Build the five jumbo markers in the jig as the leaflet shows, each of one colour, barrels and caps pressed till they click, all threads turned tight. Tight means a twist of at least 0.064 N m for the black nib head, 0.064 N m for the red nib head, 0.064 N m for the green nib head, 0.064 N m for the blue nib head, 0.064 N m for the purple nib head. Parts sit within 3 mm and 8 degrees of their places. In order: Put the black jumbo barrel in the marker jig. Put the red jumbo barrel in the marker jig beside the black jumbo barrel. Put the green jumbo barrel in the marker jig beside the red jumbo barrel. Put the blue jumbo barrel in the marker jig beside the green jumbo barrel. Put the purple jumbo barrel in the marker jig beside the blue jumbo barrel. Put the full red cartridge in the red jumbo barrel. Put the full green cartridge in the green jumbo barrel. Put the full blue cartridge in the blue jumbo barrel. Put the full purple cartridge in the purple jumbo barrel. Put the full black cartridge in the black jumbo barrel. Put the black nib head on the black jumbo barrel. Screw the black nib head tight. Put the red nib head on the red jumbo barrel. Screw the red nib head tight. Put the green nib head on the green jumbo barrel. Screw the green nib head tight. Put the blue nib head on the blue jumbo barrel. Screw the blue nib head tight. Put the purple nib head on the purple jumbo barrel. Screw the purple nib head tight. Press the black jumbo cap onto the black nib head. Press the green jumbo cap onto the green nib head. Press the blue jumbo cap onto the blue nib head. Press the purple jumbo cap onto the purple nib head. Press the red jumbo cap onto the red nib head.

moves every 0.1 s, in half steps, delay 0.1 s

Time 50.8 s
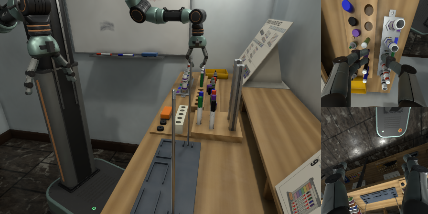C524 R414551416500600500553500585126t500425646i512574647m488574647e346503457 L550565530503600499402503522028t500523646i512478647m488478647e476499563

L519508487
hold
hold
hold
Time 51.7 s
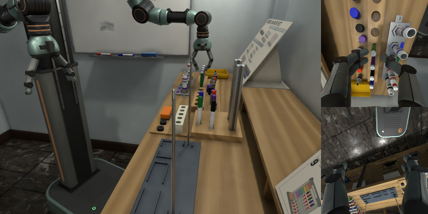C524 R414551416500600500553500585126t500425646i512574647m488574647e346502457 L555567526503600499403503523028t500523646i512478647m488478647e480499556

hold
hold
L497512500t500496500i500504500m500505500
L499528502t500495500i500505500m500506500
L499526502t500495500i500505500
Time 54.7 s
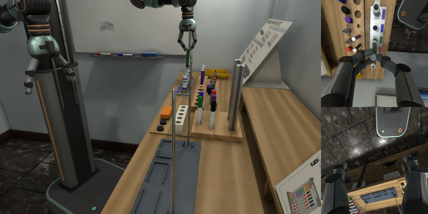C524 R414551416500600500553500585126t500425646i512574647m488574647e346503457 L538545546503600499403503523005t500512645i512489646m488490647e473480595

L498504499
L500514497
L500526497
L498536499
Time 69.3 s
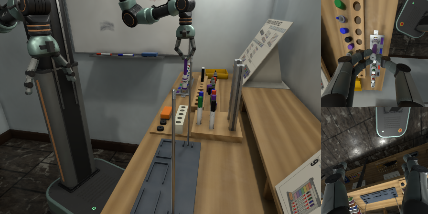C524 R414551416500600500553500585126t500425646i512574647m488574647e346503457 L532553517503600499403503523005t500511645i512487646m488490647e465504561

L493570502
L494558500
L496540502
L496524502
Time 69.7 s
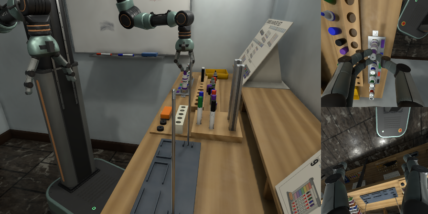C524 R414551416500600500553500585126t500425646i512574647m488574647e346503457 L532567517503600500403503523005t500511645i512487646m488490647e462506558

L497510500
hold
hold
L497496500498498499500t500495498i500505498m500505498
L497494500498496499500t500498499i500502499m500502499
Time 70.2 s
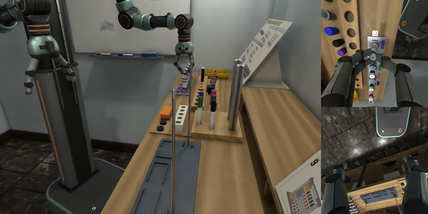C524 R414551416500600500553500585126t500425646i512574647m488574647e346503457 L531569517503600500403503523005t500511645i512487646m488490647e461506557

L497490500500496500500t500501500i500499500m500499500
L500482500t500502500i500498500m500498500
L504468495t500503500i500497500m500496500
L512458489500502500500t500504500i500496500m500495500
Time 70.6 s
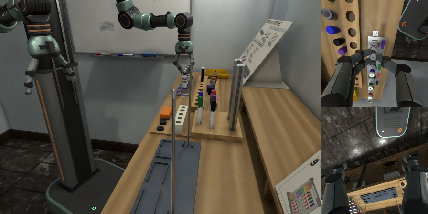C524 R414551416500600500553500585126t500425646i512574647m488574647e346503457 L532568517504600499402504521008t500513645i512486646m488489647e461506558

L532470472500510500500t500509500i500491500m500488500
L549490455500518500500t500508500i500494500m500491500
L553502450500522500500
L550506453500524500500m500498500
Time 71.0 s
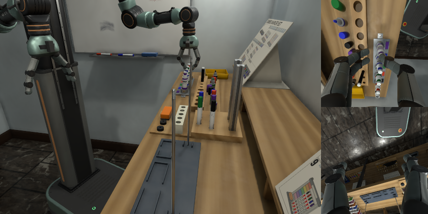C524 R413551416500600500553500585126t500425646i512574647m488574647e346503457 L538562512503600499404503527024t500521645i512479646m488480647e467505552

L536512467500524500500
L521514481500522497500
L508510491500514497500
hold
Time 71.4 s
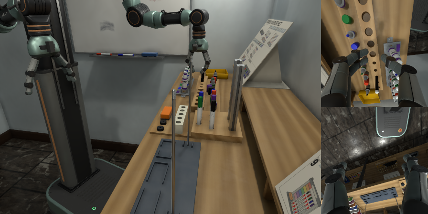C524 R414551416500600500553500585126t500425646i512574647m488574647e346502457 L547565504503600499410503544028t500523645i512478646m488478647e474503542

hold
L499498502500500500500
B501501501
B505506506
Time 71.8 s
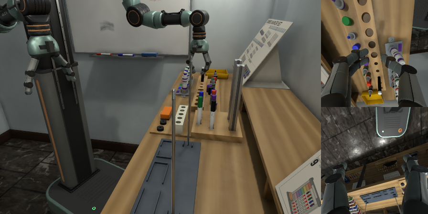C524 R413551416500600500553500585126t500425646i512574647m488574647e346502457 L547566503503600498411504546028t500523645i512478646m488478647e475503541

B514516517
B524528529
B531538539
B536544544
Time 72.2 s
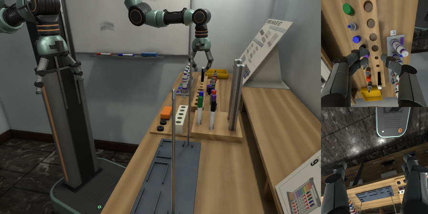C524 R423551419501600500549499587126t500425646i512574647m488574647e356502457 L553564512504600499409504542028t500523645i512478646m488478647e481503547

B538546547
B536543545
B530538539
B525531532
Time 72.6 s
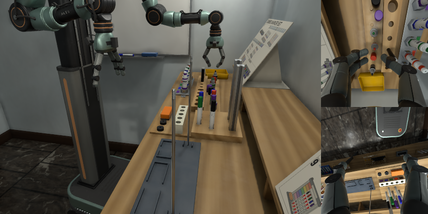C524 R461551434499600500537501593126t500425646i512574647m488574647e385503461 L576567544503600499404503529028t500523645i512478646m488478647e496503567

B516519521
B507507509
hold
hold
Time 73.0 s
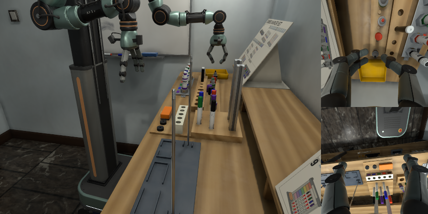C524 R475551443499600499530501595126t500425646i512574647m488574647e398502464 L583566560503600499403503522028t500523645i512478646m488478647e502503578

hold
hold
hold
hold
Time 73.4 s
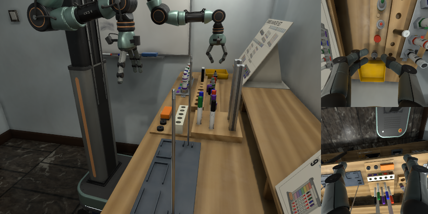C524 R474551441500600500530500595126t500425646i512574647m488574647e398502464 L582565558504600499403504523028t500523645i512478646m488478647e503503577

hold
hold
hold
L477494491
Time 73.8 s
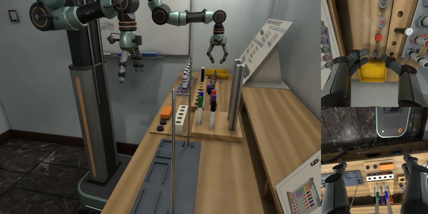C524 R475551442500600500530500595126t500425646i512574647m488574647e399502464 L583566559503600499403503523028t500523645i512478646m488478647e503503577

L456494481
L440494475
L431492470
L432494472
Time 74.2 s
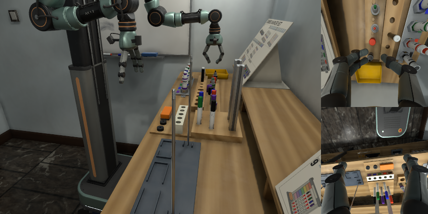C524 R474551441500600500530500595126t500425646i512574647m488574647e399502464 L575565555504600499403504523028t500523645i512478646m488478647e496506577

L441500474
L454508480
L469512487
L482510493
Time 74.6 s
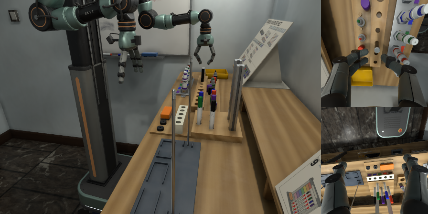C524 R474551441500600500530500595126t500425646i512574647m488574647e399503464 L562565550504600499403504523028t500523645i512478646m488478647e484509574

hold
hold
hold
L499514502t500497500i500504500m500505500
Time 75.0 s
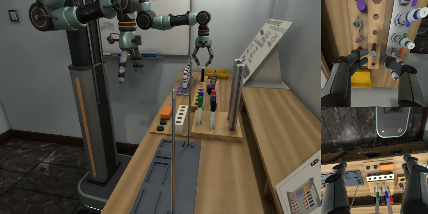C524 R474551441500600500530500595126t500425646i512574647m488574647e399503464 L560566549503600499403504523028t500523645i512478646m488478647e482510573

L499530504t500496500
L499528504i500504500m500505500
L499516502t500496500i500504500m500505500
Lt500496500i500504500m500505500
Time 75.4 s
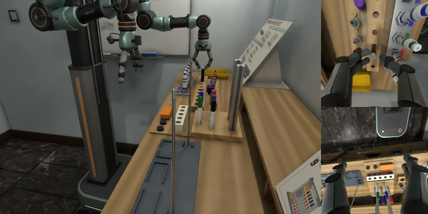C524 R474551441500600500530500595126t500425646i512574647m488574647e399503464 L560572549503600499403503523020t500519645i512482646m488483647e482510573

Lt500496500i500504500m500505500
Lt500496500i500505500m500506499
Lt500496500i500505500m500506499
L499500502t500496500i500505500m500505500
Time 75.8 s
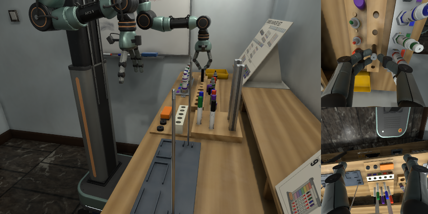C524 R474551441500600500530500595126t500425646i512574647m488574647e399503464 L560572549503600499403503523010t500515645i512487646m488489647e482510573

Lt500501500i500502500m500502500
Lt500498499i500502499m500501499
Lt500494498i500504498m500503498
Lt500491496i500505497m500505497
Lt500492497i500505498m500505498
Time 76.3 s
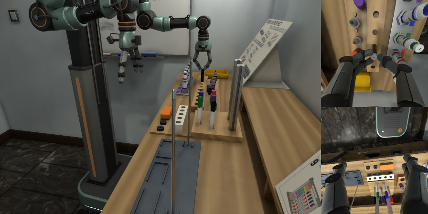C524 R474551441500600500530500595126t500425646i512574647m488574647e399503464 L561572549503600499403504523007t500514645i512489646m488491646e483510573

Lt500492497i500506498
Lm500505498
hold
hold
L499476502
